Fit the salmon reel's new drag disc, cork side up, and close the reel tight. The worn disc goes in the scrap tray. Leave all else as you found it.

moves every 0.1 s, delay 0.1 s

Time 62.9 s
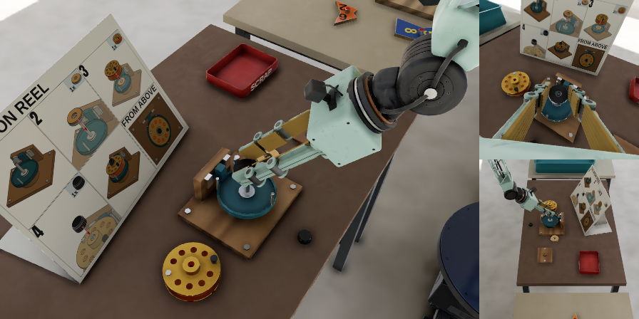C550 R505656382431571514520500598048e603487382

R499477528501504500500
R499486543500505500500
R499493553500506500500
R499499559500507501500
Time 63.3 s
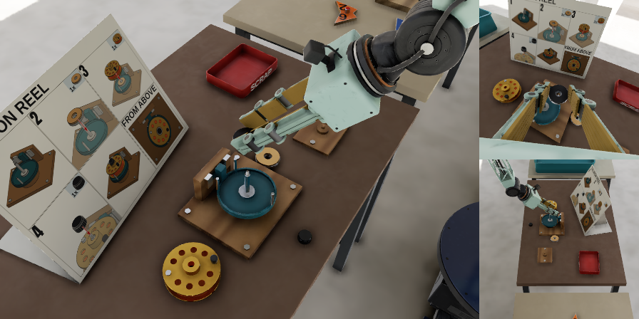C550 R505647396432572518526500597048e609479389

R498502559501508501500
R498505558501508500500
R499508558501508500500
R499511558501507500500
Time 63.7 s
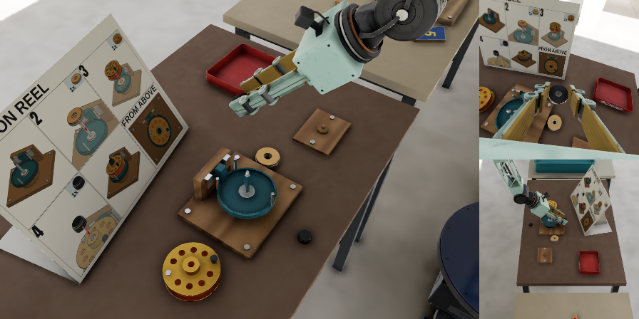C550 R504649420434572524535501594048e607479403

R499512557501507500500
R499514556501507500500
R499515556501508500500
R499518555501508501500
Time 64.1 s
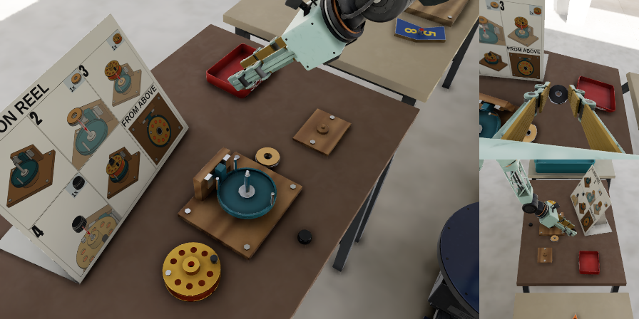C550 R504654444437572530543501590048e602483416

R499520554501507501500
R499522553501507501500
R499525552501507500500
R500529549501507500500
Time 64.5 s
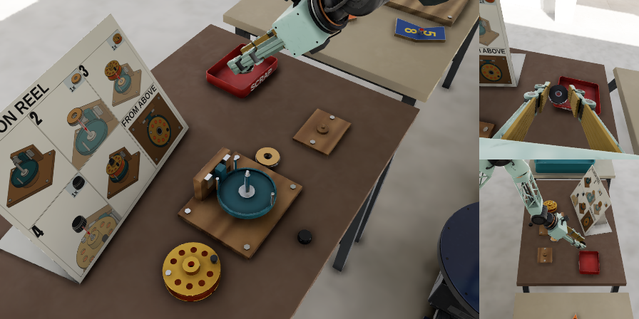C550 R503663467440571536552501585048e596491429

R500533545501507500500
R500537534501507500500
R499535523501506501500
R500528510
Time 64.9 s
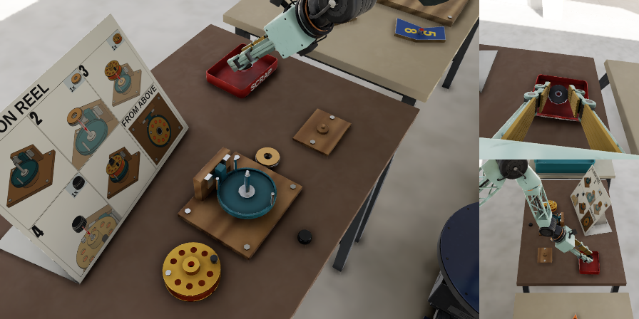C550 R503677484444572541560501580048e589503441

R500519503501502500500
R500509499
R500503499
hold
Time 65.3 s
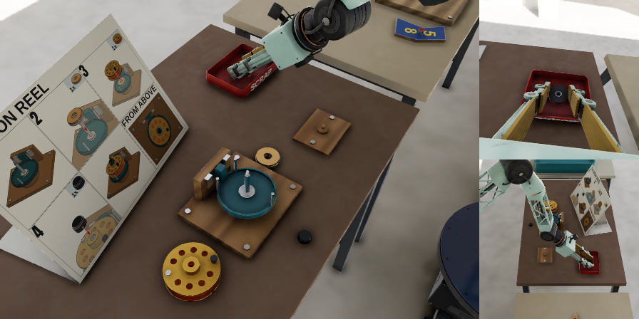C550 R502683486445571544562500579048e584511442

hold
R500501500500500500517
hold
hold
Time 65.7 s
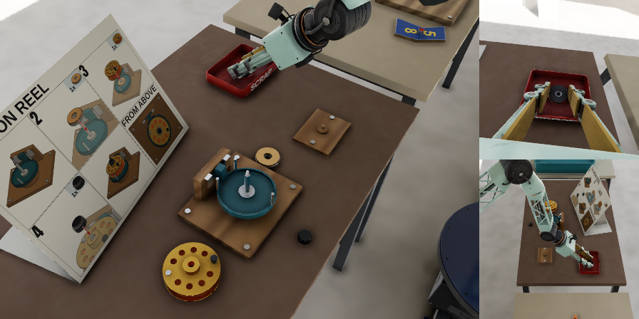C550 R503684485445571543562500579051e584511442

hold
R500498500
R500490499500499499500
R500480498501497497500
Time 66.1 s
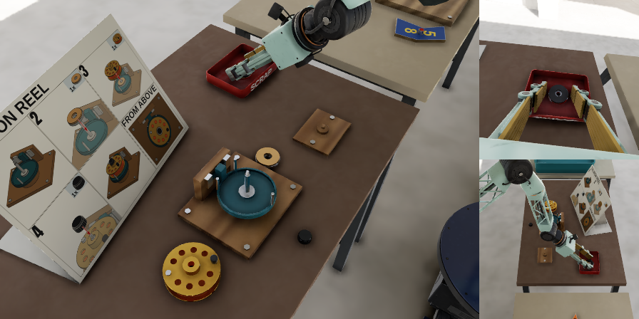C550 R503683485445571543562500579066e584510442

R501473491502494493500
R503474483502490488500
R505479475500487486500
R506484471499485486500
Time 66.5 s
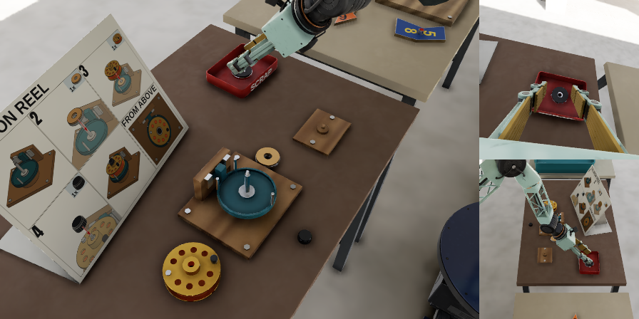C550 R504672479450577538550490586066e592498438

R506489468497484487500
R505491468496483488500
R505494469495483490500
R505496470494483491500
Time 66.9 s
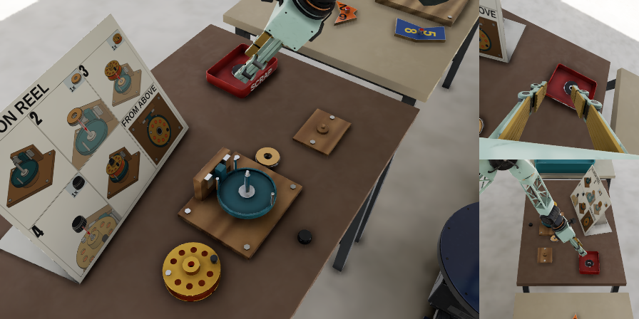C550 R506668468455585527530486594066e596492436

R505497473495482493500
R504498478496481494500
R504499481498482495500
R502499484498483496500
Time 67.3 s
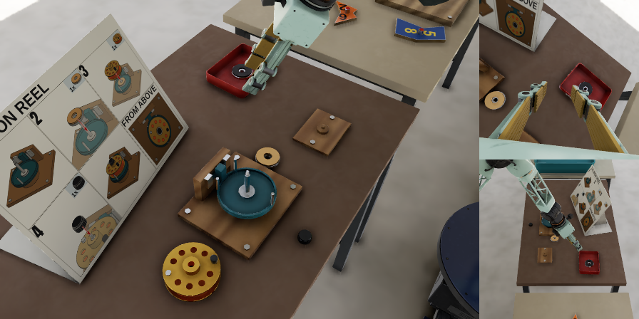C550 R509667457459590513504488599066e600488436

R502500484498483497500
R503500483498482497500
R503500479497481498500
R504500475494481499500
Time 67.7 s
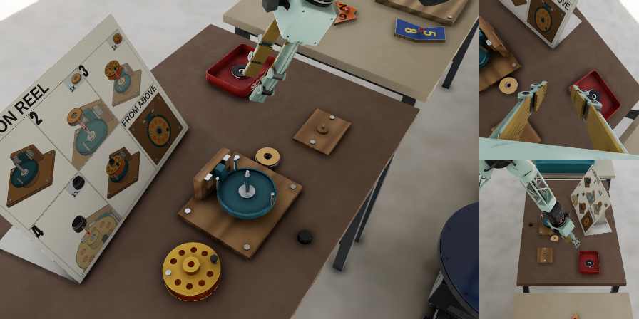C550 R510667450461592502478489597066e601487437

R505501471492481500500
R505502469490481502500
R505503468490481503500
R505504469489482504500
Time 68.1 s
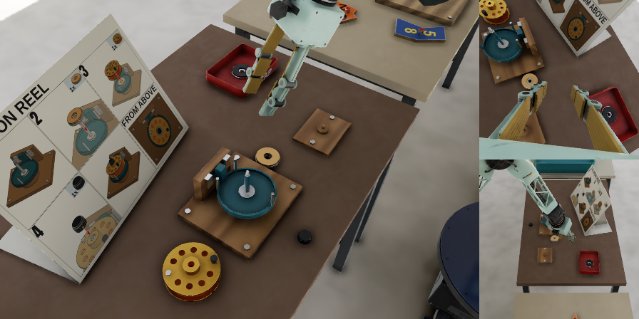C550 R512668438462591483454497589066e601488440

R506505468489482506500
R506507470489483508500
R506509469489484509500
R506512470489485510500
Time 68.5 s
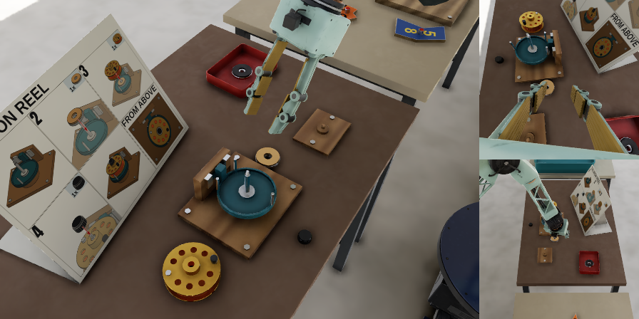C550 R514670425461585463433502574066e598491443

R505514474489487511500
R504515483491491509500
R502513491494494507500
R501507496496497504500
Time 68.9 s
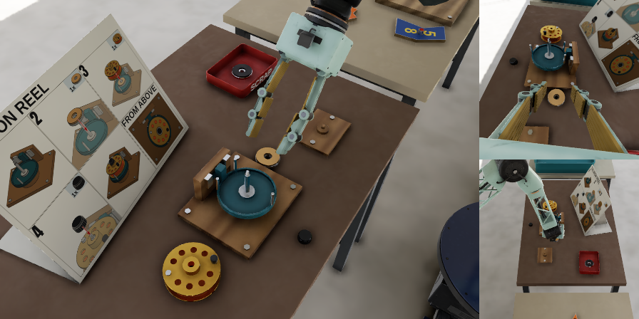C550 R516676415458574447422500562066e591502449

hold
hold
hold
R500509500
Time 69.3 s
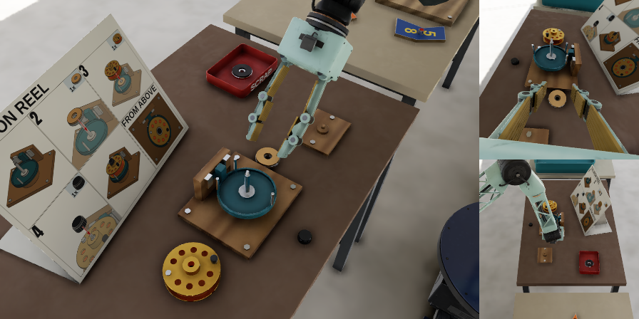C550 R516676415457572445421500561066e590504451

R500517500
R500521500
R500517500
R500510500500500500500
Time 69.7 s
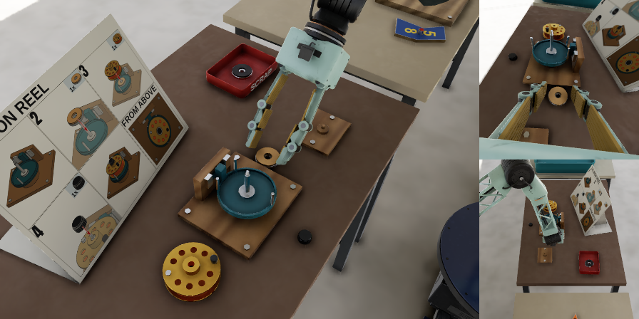C550 R516683415458572445421500561066e587509451

R500504500
hold
R500500500500500500460
R500500500500500500460
R500500500500500500460
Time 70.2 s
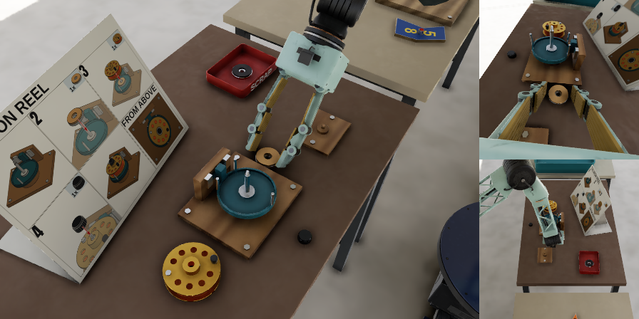C550 R516684415458572445421500561066e586511452

hold
R500500500500500500460
R500500500500500500490
R500500500500500500490
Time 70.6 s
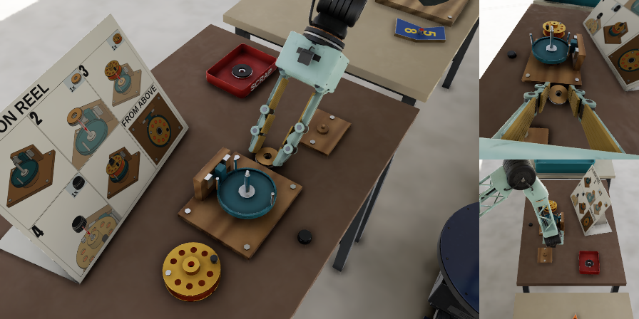C550 R516684415458572445421500561048e586511452

R500500500500500500490
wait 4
R500493500501501499500
R500486500502502496500
R500479498504505492500
R499478496507508488500
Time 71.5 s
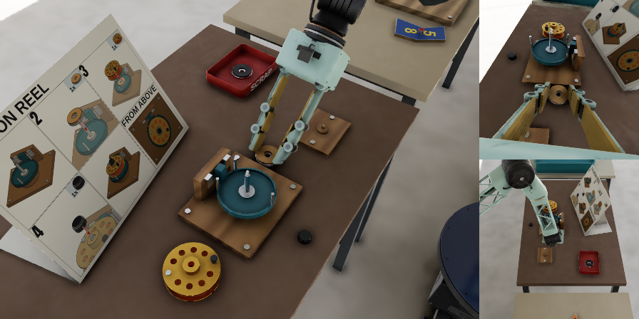C550 R516682415458573446422501562048e588508451

R498477493509511487500
R497477491511513488500
R496478488511514490500
R495478486512515493500
